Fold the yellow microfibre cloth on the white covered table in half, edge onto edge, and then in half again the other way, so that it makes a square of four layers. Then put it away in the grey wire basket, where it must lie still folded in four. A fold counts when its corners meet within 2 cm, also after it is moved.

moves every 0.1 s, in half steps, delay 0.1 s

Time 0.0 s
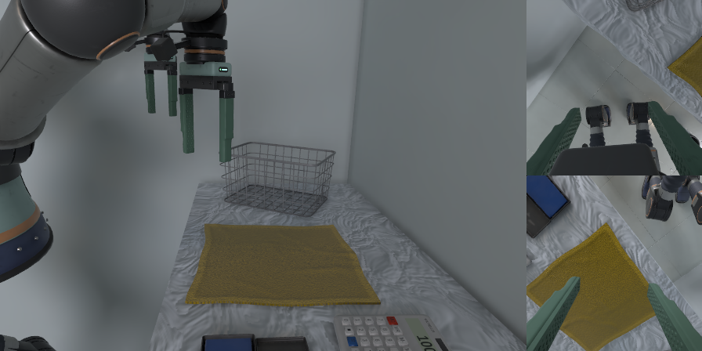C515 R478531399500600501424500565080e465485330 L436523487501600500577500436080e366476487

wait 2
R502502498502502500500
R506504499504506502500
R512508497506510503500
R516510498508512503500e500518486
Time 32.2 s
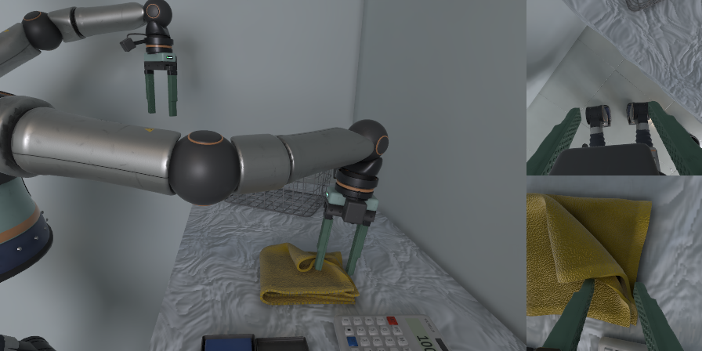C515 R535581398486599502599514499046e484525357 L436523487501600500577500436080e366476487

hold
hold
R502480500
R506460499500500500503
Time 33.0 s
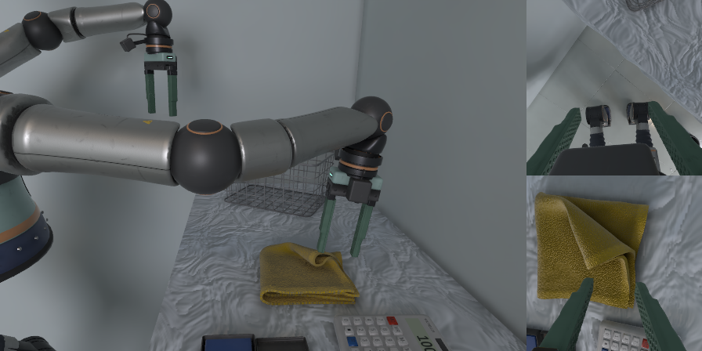C515 R535571397488599501599512509049e484522357 L436523487501600500577500436080e366476487

R495492487501450490500
R494494485501442490500
R492496485503438490500
R492498485505440491500
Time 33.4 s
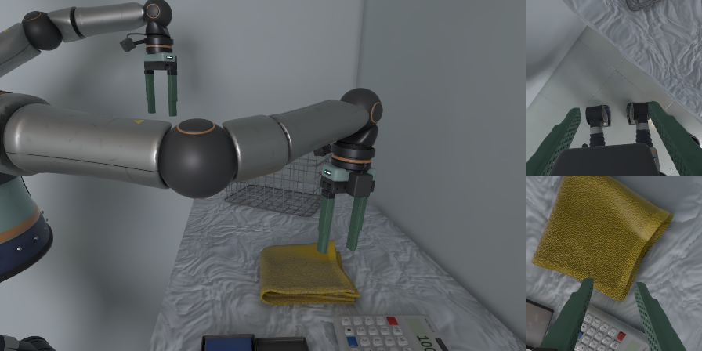C515 R534569394495600499587505549049e482521350 L436523487501600500577500436080e366476487

R492500483507440491500
R492502483509440491500
R492502485511440493500
R491504487513440493503
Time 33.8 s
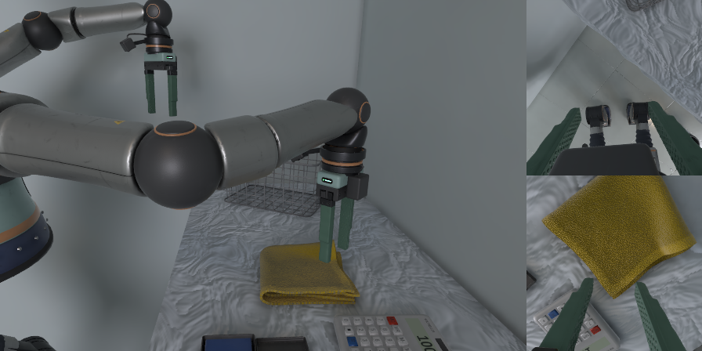C515 R532569391502600505557495582049e479520340 L436523487501600500577500436080e366476487

R492506485515440494500
R492506485515444496500
R491506487515450496500
R493506489511458495500
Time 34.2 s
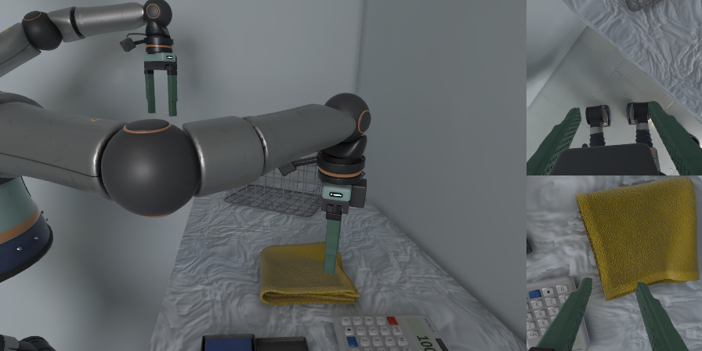C515 R530571388502599517518483597052e475519332 L436523487501600500577500436080e366476487

R495504491506470497500
R496502496504480498500
hold
R500500500502498500500
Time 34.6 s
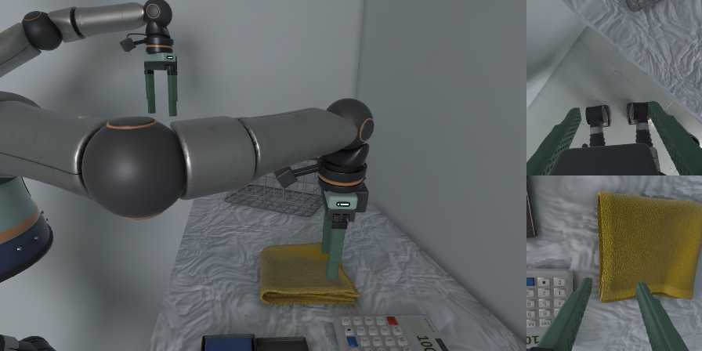C515 R530571386501598521501479598052e474518329 L436523487501600500577500436080e366476487

hold
hold
R502516500
R504532502500498502500
